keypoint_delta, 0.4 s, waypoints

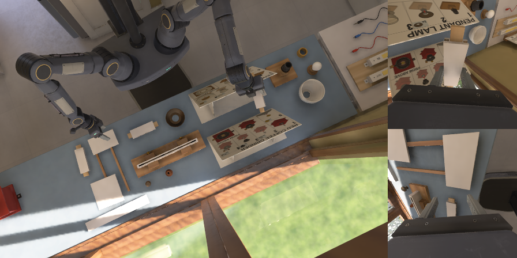R -480 1402 174, 32 92 -24, -45 37 81, 72. L 277 1156 321, 51 86 -11, 86 -49 17, 39. Base. Camera 1520, 0 99 14, 100 0 0

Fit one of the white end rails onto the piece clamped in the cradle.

R503499501499500499499500499 L504501501490504499507495502 B492483504
